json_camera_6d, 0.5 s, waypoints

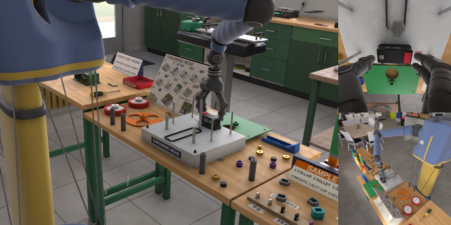R 197 -1 1834, -3 93 37, -62 -30 72, 101, tips 0 -63 177, 15 60 178, -15 60 178. Base. Camera 1548, 3 -93 -36
{"arm": {"position": [0.197, -0.001, 1.834], "rotation": [-0.781, 0.209, -0.588, -0.624, -0.301, 0.721], "gripper": 0.101, "thumb": [0.000, -0.063, 0.177], "index": [0.015, 0.060, 0.178], "middle": [-0.015, 0.060, 0.178]}, "base": [0.000, 0.000, 0.000]}

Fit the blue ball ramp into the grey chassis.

{"arm": {"position": [0.211, -0.015, 1.834], "rotation": [-0.813, 0.187, -0.552, -0.582, -0.306, 0.753], "gripper": 0.101, "thumb": [0.000, -0.064, 0.176], "index": [0.015, 0.061, 0.178], "middle": [-0.015, 0.061, 0.178]}, "base": [0.000, 0.000, 0.000]}
